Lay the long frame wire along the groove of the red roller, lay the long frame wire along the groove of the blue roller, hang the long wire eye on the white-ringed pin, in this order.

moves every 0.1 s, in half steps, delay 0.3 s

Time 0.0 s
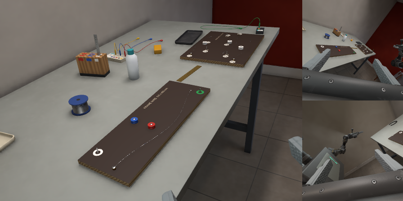C531 R619516426446507416424540552110e689568483 L514543299485507599594470516110e578568209

hold
B504500495
B513500481
B525499463
R495504506 L494504509 B535498449
R496504508 B541498441
L498500507 B542498440
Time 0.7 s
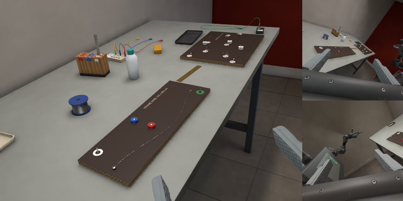C531 R620516431441507419427539556110e693568484 L508543309491507599595470511110e566568217

R504498499 B540498442
B534498452
B523499469
R502498496 L504498495 B510500487
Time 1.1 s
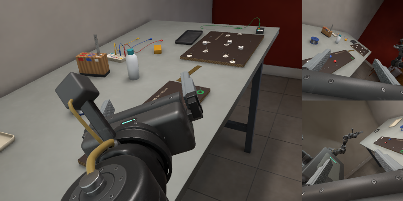C531 R623516448428507431439540568110e705568487 L491543349509507599595469493110e531568247

R501496492 L503496488
R503496490
L500500497
hold
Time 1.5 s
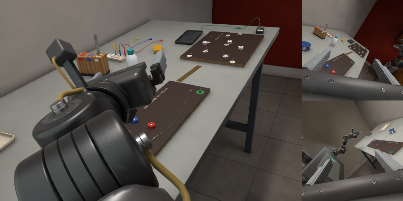C531 R624516454424507435443540572110e708568487 L487543362515507599594470488110e521568258

hold
hold
hold
hold
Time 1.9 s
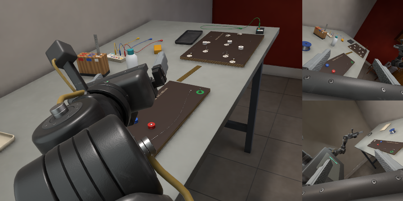C531 R624517454424507435443540572110e708568487 L487543362515507599595470488110e522568258

hold
hold
L510500520492502506460
L518500541484502515460
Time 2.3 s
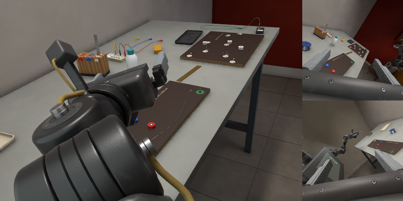C531 R624516454424507435443540572110e708568487 L487543362515507599595470488110e522568258

L530504563475502524460
L535508574469504528460
L538512577466504528460e444420535
L534514569468502527460e445442554
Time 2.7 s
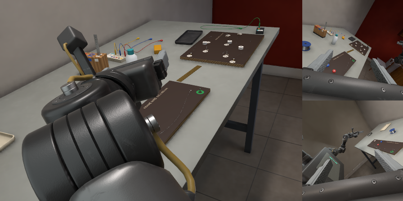C531 R624516453424507435443540572110e708568487 L490544369515518597597477489083e517561259

L534518565472502526460e446470578
L538524571469504528500
L545534586462504533500e436470641
L551542594458504537500e440440653
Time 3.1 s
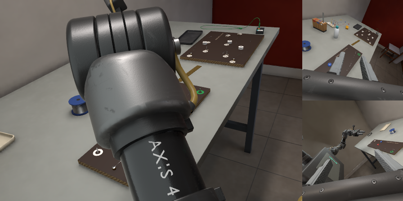C531 R624516453424507435443540572110e708568487 L498547384511541590599494490026e505550270

L552548596458504537500e452416656
L551558592458504537500e468402661
Re500500500 L550568590456504538500e486400668
L545578586458504537500e507402672
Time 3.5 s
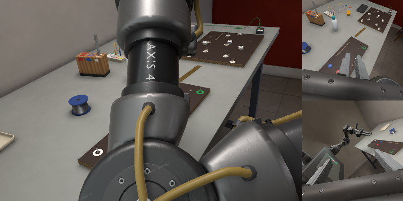C531 R624516454424507435443540572110e708568487 L507555402501565576598514486015e494540299

L541586584461504534500e528408671
L534588575458504524500e543418658
L525586564454504509500e556430645
L516578551450504493500e560450627
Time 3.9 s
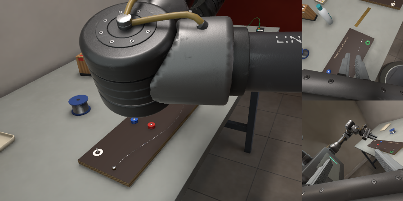C531 R624516454424507435443540572110e708568487 L517570420484583554591533476015e495521333

L509568538450502480500e562462609
L504556529456500475500e560476593
L501548524463500478500e558494584
L500540520472500483500e553500570
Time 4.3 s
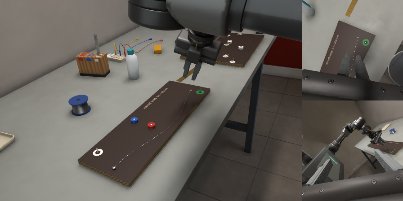C531 R624516454424507435443540572110e708568487 L520587431486596524591522464015e506509360

L498538517479500488500e547506560
L497526510488500494500e532506539
L498512504e515502516
hold
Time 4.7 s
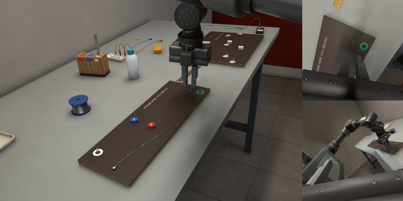C531 R624516454424507435443540572110e708568487 L520595435499600502592502461015e517509375

hold
hold
L500502500500500500497
L500506500
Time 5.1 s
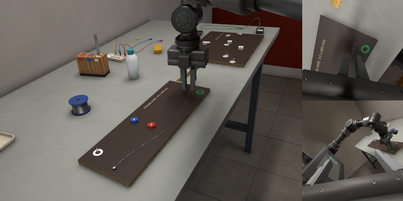C531 R624516453424507435443540572110e708568487 L520597436500600500592500461015e519509377

L497510500
L497512500
L497512500
L500512500
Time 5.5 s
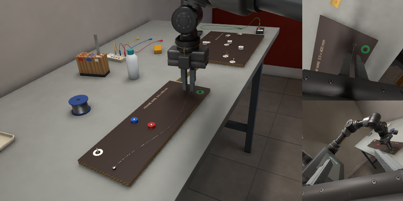C531 R624516454424507435443540572110e708568487 L519598436500600500592500461012e519510377

L500510500
L500510500
L500508500
L500506500
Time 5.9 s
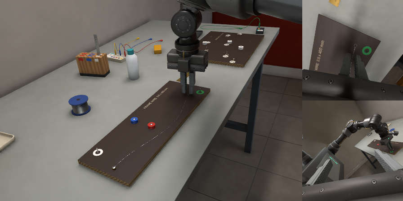C531 R624516454424507435443540572110e708568487 L519600436500600500592500461012e519511378

L500504500
L500506500
hold
L500500500
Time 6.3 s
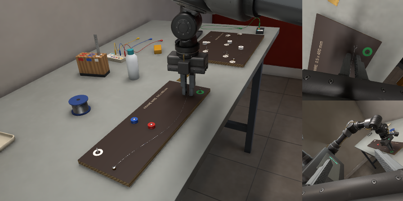C531 R624516454424507435443540572110e708568487 L519602436500600500592500461012e519512378

hold
hold
hold
hold
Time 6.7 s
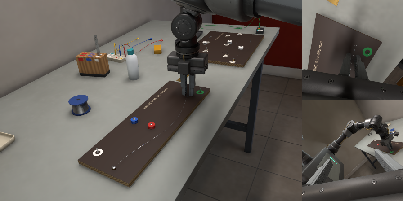C531 R624516454424507435443540572110e708568487 L519602436500600500592500461012e519512378

hold
L500500500500500500497
hold
hold
L500500500500500500497
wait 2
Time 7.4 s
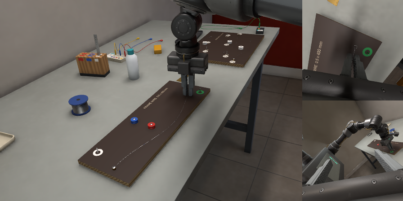C531 R624516454424507435443540572110e708568487 L519602436500600500592500461007e519512378

hold
hold
L496496501
L489492506502498499500
L470492520502490499500
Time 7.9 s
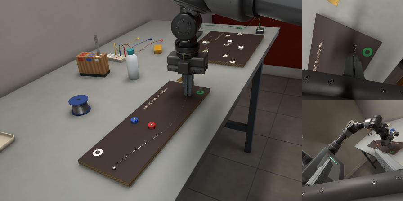C531 R624516454424507435443540572110e708568487 L519602436500600500592500461001e519512378

L450496533499482498500
L438500537499472498500
L437502532500468500500
L447500520501470502500
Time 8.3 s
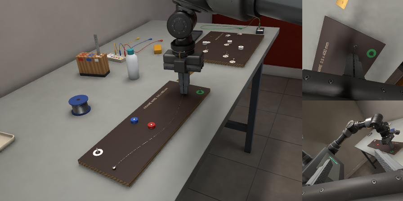C531 R624516453424507435443540572110e708568487 L514601439501600500594499467001e522513381

L460498510500476503500
L478498504500486503500
L492500503
hold
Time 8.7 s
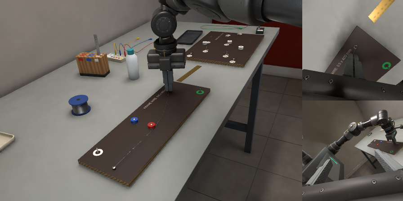C531 R624516454424507435443540572110e708568487 L503601444501600500599499487001e531519389

hold
hold
L496500495500486500500
L496500491500470500500
L492500483500452500500e476492481
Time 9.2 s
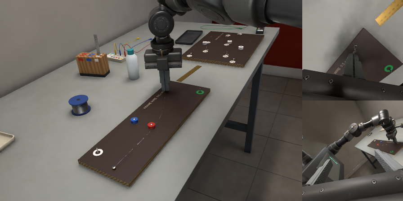C531 R624516454424507435443540572110e708568487 L502601445500600500599500489001e532520390

L489500478500438500500e468486474
L487498472502432499500e465488466
L486498468502430499500e458490461
L483498460500428500500e454486455
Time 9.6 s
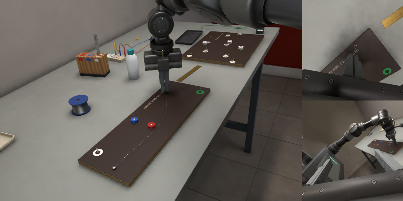C531 R624516454424507435443540572110e708568487 L501601442500600500599500513001e528519387

L479500456499430498500e454486452
L477498452499430498500e454486449
L476500451500430500500e460490453
L475500454500428500500e464486452
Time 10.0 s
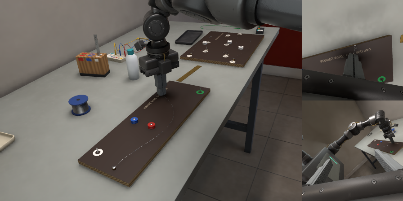C531 R624516454424507435443540572110e708568487 L497601434500600500577500564001e519517378

L473500458500428500500e472494463
L471500462499430498500e477502470
L468500464499430498500e480496470
L466502465500430500500e482498473
